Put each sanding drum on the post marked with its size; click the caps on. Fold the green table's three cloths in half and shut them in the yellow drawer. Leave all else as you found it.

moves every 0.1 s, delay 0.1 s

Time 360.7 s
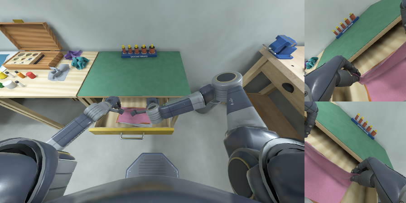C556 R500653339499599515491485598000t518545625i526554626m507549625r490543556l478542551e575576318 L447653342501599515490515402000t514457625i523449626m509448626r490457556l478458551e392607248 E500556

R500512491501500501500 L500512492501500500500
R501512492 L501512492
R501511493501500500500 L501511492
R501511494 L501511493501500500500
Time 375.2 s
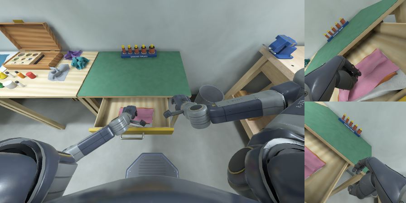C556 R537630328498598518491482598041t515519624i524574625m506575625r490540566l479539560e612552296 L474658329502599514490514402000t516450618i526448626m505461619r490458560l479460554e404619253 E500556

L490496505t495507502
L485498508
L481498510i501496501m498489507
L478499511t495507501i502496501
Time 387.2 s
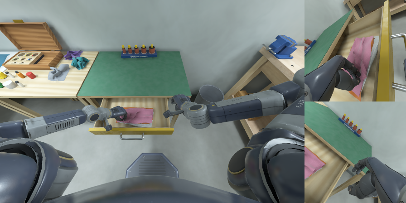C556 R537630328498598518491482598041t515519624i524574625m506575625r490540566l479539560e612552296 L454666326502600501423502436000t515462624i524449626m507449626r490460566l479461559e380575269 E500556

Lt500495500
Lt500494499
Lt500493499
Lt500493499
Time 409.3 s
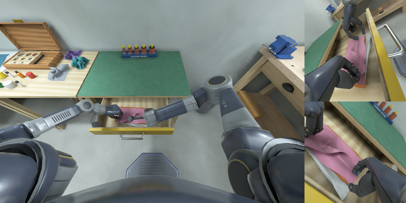C556 R497665324501599488491512599033t515523624i523571625m506571625r490540566l478539559e570580318 L445666328502600501408502461000t515458623i524446625m507446624r490458559l478459554e380580263 E500556

R501487501501498500500 L502487500500498500500i500490499r500500502l500500502e498489503
R502488501502496501500 L503489500500494500500r500500502
R503489502502495501500e506489501 L503491499500489500500r500500502
R504490503502495500500e506488501 L504492497501488500500r500500502
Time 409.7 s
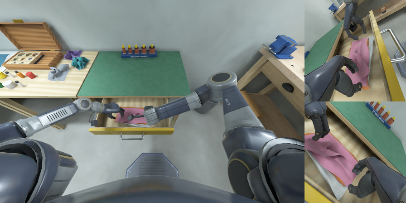C556 R497659325501600490487510599037t515521624i523572625m506573625r490540566l478539559e572576318 L446660329502600501410502457035t515478624i524428625m507427625r490460563l478460558e379575263 E500556

R504490503502494500500e507490500 L505492497501488500500r500500502l501501501
R504490504502494501500e510491499 L506492497501487500500
R505489504502494501500e511489499 L508492497500487499500r500500501e501478511
R506490504502494501500e510488499 L509492496500488499500e501490503
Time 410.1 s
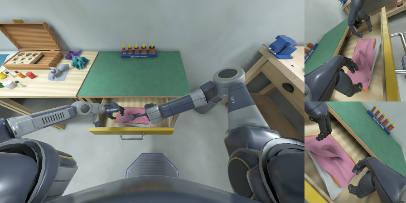C556 R499655327501600493478507597037t515521624i523572625m506573625r490540566l478539559e575571318 L447657328502600502420503441037t515479624i524427625m507427625r490460565l479461559e378566266 E500556

R506491504502494501500 L509493495500488499500
R505491504502494501500 L508493496501488499500
R505492504502495500500 L507494497501487500500
R504493503502495500500 L506495498501487500500
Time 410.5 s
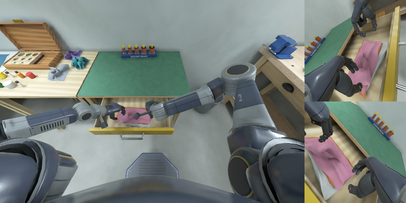C556 R501651329500600497469503595037t515521624i523572625m506573625r490540566l478539559e580567317 L451654326503600503432504427037t515479624i524427625m507427625r490460566l479461560e378568262 E500556

R504494503502494501500 L505496498500488500500
R503496502502494501500 L504497498500488500500
R502498501502495501500 L503498498501488500500
R502499500501497500500 L502499499501493500500
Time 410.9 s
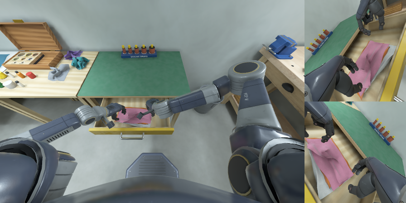C556 R502649331500600500461500592037t515521624i523572625m506573625r490540566l478539559e583564316 L453653326503600504447505415037t515479624i524427625m507427625r490460566l479461560e380585251 E500556

R501499499 L501499499500498500500
hold
hold
hold
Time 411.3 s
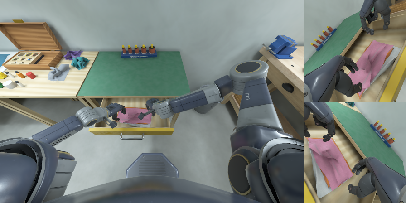C556 R502649331500600500459500591037t515521624i523572625m506573625r490540566l478539559e584563316 L453652326503600505453506412037t515479624i524427625m507427625r490460566l479461560e382589248 E500556

hold
hold
L501499499
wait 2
L504503498499498500500
L506506497499496501500
L508510496498495501500
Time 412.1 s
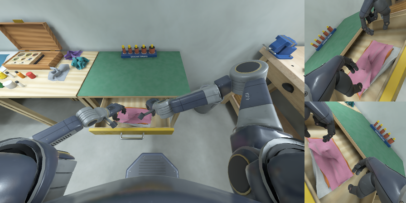C556 R502649331500600500459500591037t515521624i523572625m506573625r490540566l478539559e584563316 L454653325503600504454505412037t515479624i524427625m507427625r490460566l479461560e382590248 E500556

L509513496498495501500
L509514496498496501500
L507513496498496501500
L504512497
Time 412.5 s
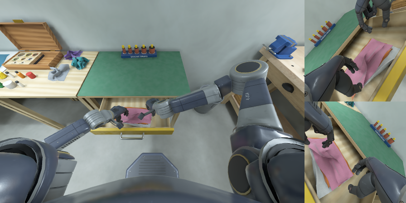C556 R502648331500600500459500591037t515521624i523572625m506573625r490540566l478539559e584563316 L457658324501600501460502408037t515479624i524427625m507427625r490460566l479461560e386599248 E500556

L502511498
L501510499
L501510499
L500509499
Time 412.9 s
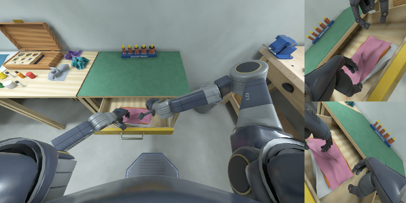C556 R502648331500600500459500591037t515521624i523572625m506573625r490540566l478539559e584563316 L458664323501600500462501408037t515479624i524427625m507427625r490460566l479461560e389603247 E500556

L500508499
L500506499
L501503499
L501501499
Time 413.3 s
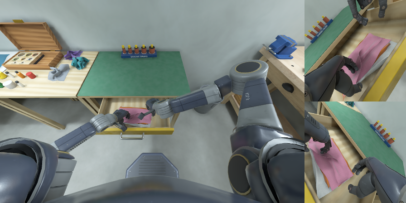C556 R502649331500600500459500591037t515521624i523572625m506573625r490540566l478539559e584563316 L458667323501600500462501408037t515479624i524427625m507427625r490460566l479461560e390604247 E500556

hold
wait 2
L500499498t500497501i500503501m500505500
Lt500490501i500511501m500511500
L499499496t500495499i499502500m500503499
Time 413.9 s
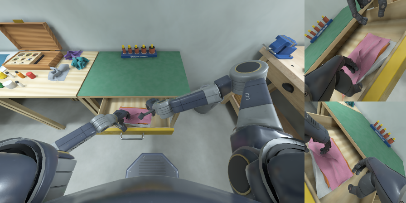C556 R502649331500600500459500591037t515521624i523572625m506573625r490540566l478539559e584563316 L458668323501600500462501408035t515478624i524428625m507428625r490460566l479461560e390604246 E500556

L499500495t500498500i499504500m500503500
L499500495t500498499i499504499m500502499
L499500495t501489498i499509499m499507499r500500498l500500499
L499499496t500498500i500504500m500503500r500500501l500499500
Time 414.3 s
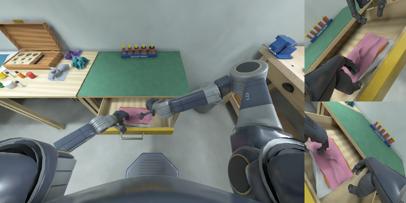C556 R502649331500600500459500591037t515521624i523572625m506573625r490540566l478539559e584563316 L457668322501600500462501408023t515473624i523434626m507435625r490460566l479461560e389603245 E500556

L499499497t500498500i500502500m500501500r500500501l500499500
Lt500492497i500505498m500505498r500500498l500500498
Lt501482494i499509497m499509497l500500497
Lt501487496i499507498m499507498r500500497
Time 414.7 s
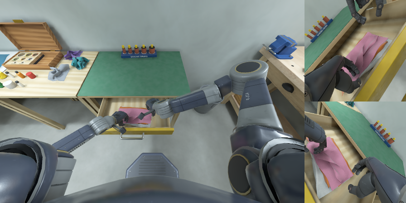C556 R502649331500600500459500591037t515521624i523572625m506573625r490540566l478539559e584563316 L457668321501600500462501408011t516466623i523441625m506439624r490460566l479460559e389603244 E500556

Lt501495499m500502500r500500497l501499498
Lt500500501i500502500r500500497l501499498
Lt500503501i500501500m500499501l501499498
Lt500502501m500500501r500500497l500500498
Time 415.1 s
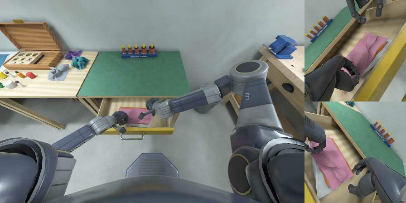C556 R502649331500600500459500591037t515521624i523572625m506573625r490540566l478539559e584563316 L457668321501600500462501408000t516457621i523444624m506444623r490460561l479460556e389603244 E500556

Lt501494498i499505499m500504499r500499498l500500498
Lt502486495i499508497m500507497r500499498l500500498
Li499508497m500507497r500499498l500499498
Lt502486495i499509497
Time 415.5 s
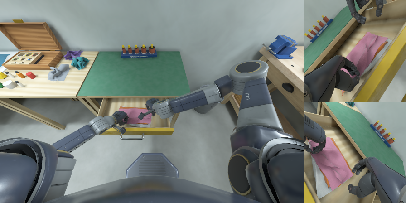C556 R502649331500600500459500591037t515521624i523572625m506573625r490540566l478539559e584563316 L457668321501600500462501408000t516457622i523445624m506446623r490459558l479459553e389603244 E500556

Lt502486494m499506497r500499498
Lt502486494i498509497m499507497l500500499
Lt502485494r499499499
Lr499499499
Li498509497m500507497
Li498510496
Lt502485493r500499500
Lt502484493i498510496m500508496
L500498499
L500496499
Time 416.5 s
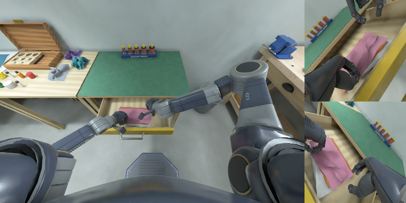C556 R502649331500600500459500591037t515521624i523572625m506573625r490540566l478539559e584563316 L457668321501600500462501408000t515457622i523447625m506447624r490457556l478459551e389603244 E500556

L500493500
L501491501i498510496
L501490502
L500490502
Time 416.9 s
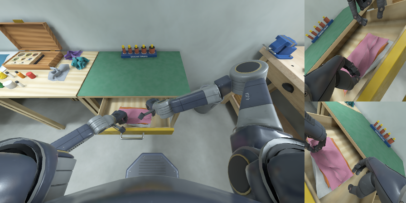C556 R502649331500600500459500591037t515521624i523572625m506573625r490540566l478539559e584563316 L457665321501600500462501408000t516457622i523447625m506447624r490457556l478459551e388602244 E500556

L500489503501499500500
L500489504
L499488506502499500500
L498486508
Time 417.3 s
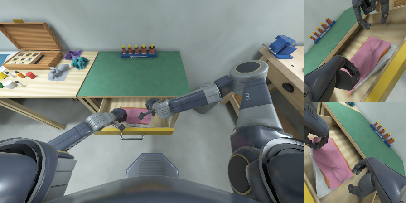C556 R502649331500600500459500591037t515521624i523572625m506573625r490540566l478539559e584563316 L456661323501600501463501407000t516457622i523447625m506447624r490457556l478459551e388601246 E500556

L498485509502499499500
L499486509502499499500
L499487508502499499500
L499489507
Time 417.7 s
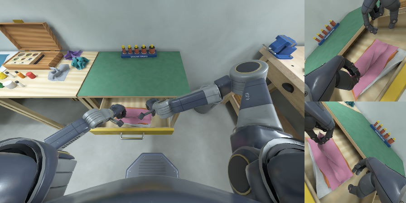C556 R502649331500600500459500591037t515521624i523572625m506573625r490540566l478539559e584563316 L456655327502600504464504407000t516457622i523447625m506447624r490457556l478459551e387599248 E500556

L499492505502499500500
L500495503502499500500
L500497501
hold
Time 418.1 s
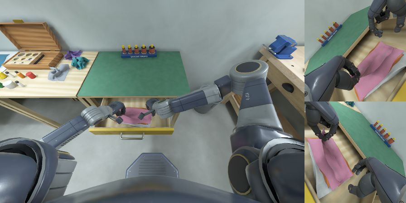C556 R502649331500600500459500591037t515521624i523572625m506573625r490540566l478539559e584563316 L455651330502600506465507406000t516457622i523447625m506447624r490457556l478459551e387599248 E500556

hold
hold
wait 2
R498500500500501500500 L501498500501503500500e495492504
R494502501500502500500 L500497500501505500500
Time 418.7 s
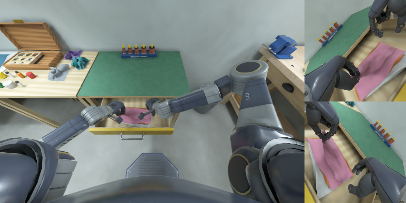C556 R502649331500600500459500591037t515521624i523572625m506573625r490540566l478539559e584563316 L455651330503600507465507407000t516457622i523447625m506447624r490457556l478459551e386599249 E500556

R489504502500503501500 L499496501500506500500
R485504504500504501500e484507505 L499494502500506500500
R483505505500503500500e479505506 L499492503500507500500
R482506505500503500500 L499491503500507500500
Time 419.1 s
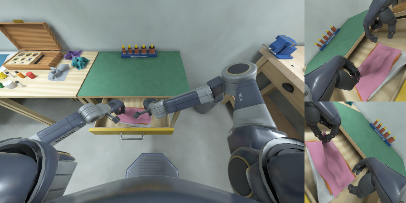C556 R496650333499600500463500593037t515521624i523572625m506573625r490540566l478539559e579566318 L455649331503600507456507410000t516457622i523447625m506447624r490457556l478459551e383593251 E500556

R483506504501503500500 L499492502500506500500
R485505504501503500500 L500493502500506500500
R488503503500503500500 L500494502500506500500
R493502501500503500500 L501496501500506500500
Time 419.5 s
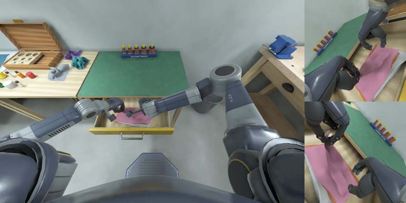C556 R489653335500600500468499595037t515521624i523572625m506573625r490540566l478539559e571570320 L454646332504600506448507415000t516457622i523447625m506447624r490457556l478459551e380584256 E500556

R497500500 L501498500
L500499499500501500500
R501499499
hold
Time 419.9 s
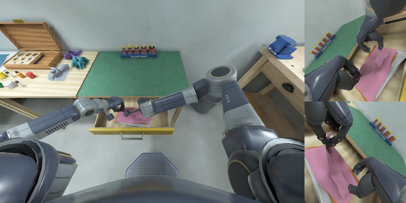C556 R488653335500600500470500595037t515521624i523572625m506573625r490540566l478539559e568571320 L454645333504600506444507418000t516457622i523447625m506447624r490457556l478459551e379580258 E500556

hold
R499501500497501500500
R496502500494502499500
R493504500494503498500e488498502
R491506499494503498500
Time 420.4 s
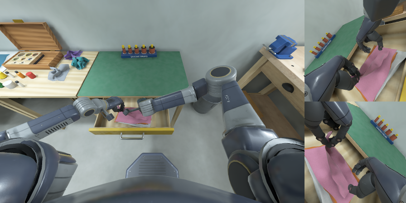C556 R487654335501600496471504596037t515521624i523572625m506573625r490540566l478539559e567571320 L454645333504600506444507417000t516457622i523447625m506447624r490457556l478459551e379580258 E500556

R490507498494502498500 L501499499
R490507498493502498500
R492507499493502498500
R495508498494502499500
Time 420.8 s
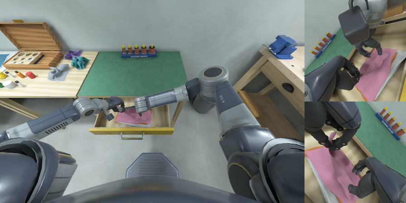C556 R482657335504599486475515596037t515521624i523572625m506573625r490540566l478539559e561572321 L454645333504600506444507417000t516457622i523447625m506447624r490457556l478459551e379580258 E500556

R497508498
R499508498
R500509498500500500500
R500509498e495504499
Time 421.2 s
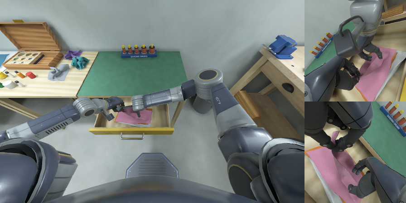C556 R480661334504598480477520595037t515521624i523572625m506573625r490540566l478539559e558575320 L454645333504600506444507417000t516457622i523447625m506447624r490457556l478459551e379580258 E500556

R500507499e496501500
R500504498
R501501496
R502500494
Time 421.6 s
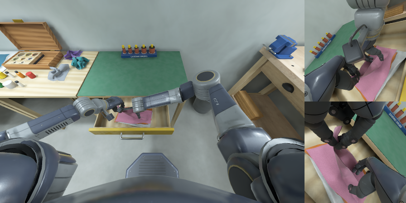C556 R480664334504598480477520595037t515521624i523572625m506573625r490540566l478539559e557576320 L454645333504600506444507417000t516457622i523447625m506447624r490457556l478459551e379580258 E500556

R502500492
R502499490
R502499490
R502500490
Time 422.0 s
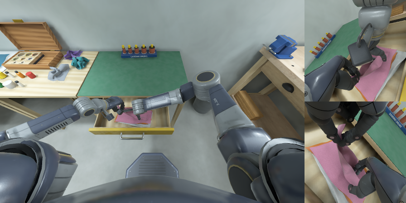C556 R480664331504598480477520595037t515521624i523572625m506573625r490540566l478539559e557577320 L454645333504600506444507417000t516457622i523447625m506447624r490457556l478459551e379580258 E500556

R502500491
R503499492
R504499495
R506499496
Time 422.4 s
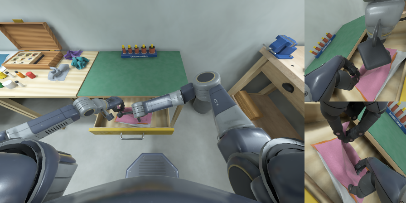C556 R481664327504598480477520595037t515521624i523572625m506573625r490540566l478539559e558577320 L454645333504600506444507417000t516457622i523447625m506447624r490457556l478459551e379580258 E500556

R509499496
R511498497e507497500
R511498497e508494501
R511498498
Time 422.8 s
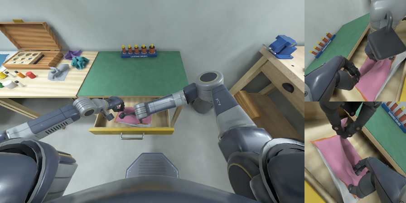C556 R484664326504598480477520595037t515521624i523572625m506573625r490540566l478539559e560577320 L454645333504600506444507417000t516457622i523447625m506447624r490457556l478459551e379580258 E500556

R509499498
R506499499
R503499499
hold
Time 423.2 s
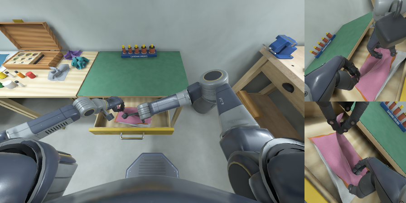C556 R488663325504598480477520595037t515521624i523572625m506573625r490540566l478539559e564575320 L454645333504600506444507417000t516457622i523447625m506447624r490457556l478459551e379580258 E500556

hold
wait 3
R501501499
hold
R501502499
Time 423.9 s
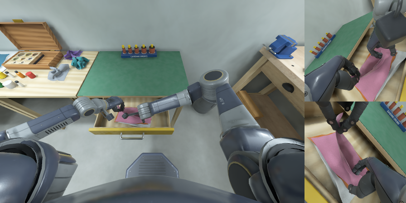C556 R488663325504598480477520595037t515521624i523572625m506573625r490540566l478539559e564576320 L454645333504600506444507417000t516457622i523447625m506447624r490457556l478459551e379580258 E500556

hold
R501501498
R501500497
R501500495
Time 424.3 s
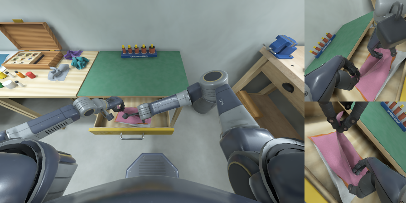C556 R488664325504598480477520595037t515521624i523572625m506573625r490540566l478539559e564576320 L454645333504600506444507417000t516457622i523447625m506447624r490457556l478459551e379580258 E500556

R501499493
R502499492
R502500493
R502500495
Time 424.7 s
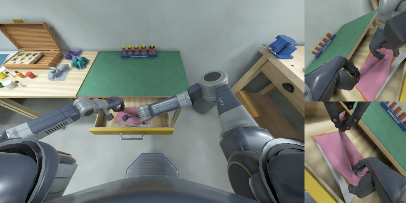C556 R488664323504598480477520595037t515521624i523572625m506573625r490540566l478539559e564577319 L454645333504600506444507417000t516457622i523447625m506447624r490457556l478459551e379580258 E500556

R501500496
hold
hold
R501499499
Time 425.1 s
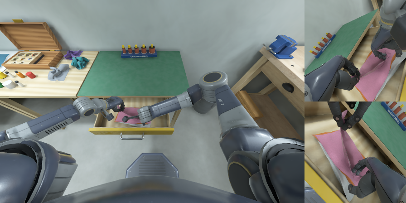C556 R488664321504598480477520595037t515521624i523572625m506573625r490540566l478539559e564577319 L454645333504600506444507417000t516457622i523447625m506447624r490457556l478459551e379580258 E500556

hold
Rt500504500i500496500m500496500
Ri500495500m500495500
R500500501t500504500i500495500
R500500502t500503500i500495500m500495500
R500500503t500503500i500495500m500495500
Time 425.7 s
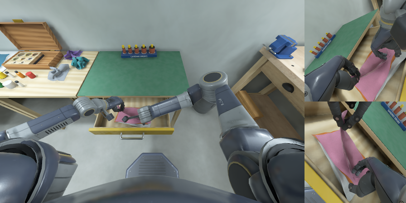C556 R488664322504598480477520595029t515525624i523568625m506568625r490540566l478539559e564577319 L454645333504600506444507417000t516457622i523447625m506447624r490457556l478459551e379580258 E500556

R500499503t500503500i500495500m500495500
R499499503t500503500i500494500m500495500
R499500504t500503500i500495500m500495500
R499500504t499503500i500494500m500495500
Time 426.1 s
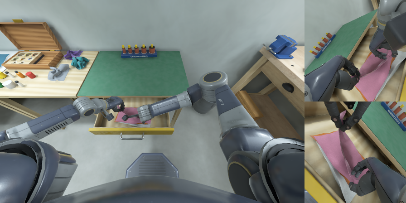C556 R488664323504598480477520595019t516528624i523562626m506562625r490540566l478539559e564577319 L454645333504600506444507417000t516457622i523447625m506447624r490457556l478459551e379580258 E500556

R500500503t499504500i500494500m500495500
R500500503t500504500i500494500m500495500e498496501
R500500502t500504500i500494499m500495500e497496501
R500499501t500504500i500494499m500495500e499499500
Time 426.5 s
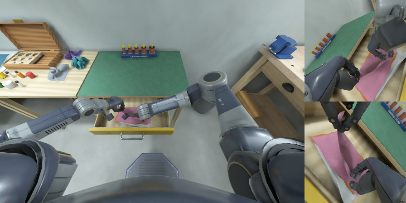C556 R487665325504598480477520595008t515532624i524555626m506556625r490540566l478539559e563576320 L454645333504600506444507417000t516457622i523447625m506447624r490457556l478459551e379580258 E500556

Rt500504500i500495499m500495500
Rt500504500i500496499m500495500
Rt500504500m500495500
Rt500504500
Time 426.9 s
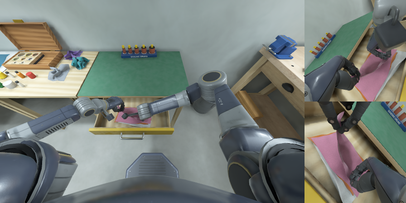C556 R487665326504598480477520595000t515537624i524548625m506550625r490540566l478539559e563576320 L454645333504600506444507417000t516457622i523447625m506447624r490457556l478459551e379580258 E500556

Rt500505500
Rt500506500
Rt500507500
Rt500508499
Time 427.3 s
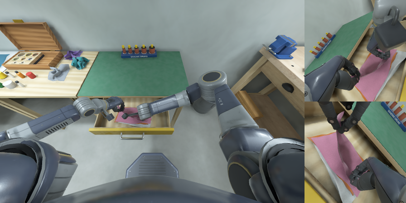C556 R487665326504598480477520595000t515539625i524548625m506548626r490540566l478539559e563577320 L454645333504600506444507417000t516457622i523447625m506447624r490457556l478459551e379580258 E500556

Rt500506498i499500500m500497498
Rt501511496i498497499m499494497r500500499l500500499
Rt500497499i498495498m499492495r500500498l500500498
Rt500497499m499492496
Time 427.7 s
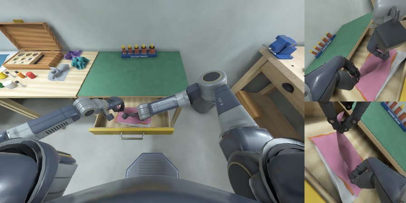C556 R487665326504598480477520595000t515541625i524550625m507549626r490540566l478539559e563576320 L454645333504600506444507417000t516457622i523447625m506447624r490457556l478459551e379580258 E500556

Rt500495499l501500499
Rt499492500
Rt498490500
Rt498488500
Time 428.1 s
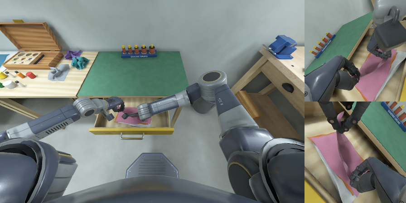C556 R487665326504598480477520595000t515534625i523545624m506543624r490540564l479540558e563576320 L454645333504600506444507417000t516457622i523447625m506447624r490457556l478459551e379580258 E500556

Rt498488500
Rt498488500
hold
hold
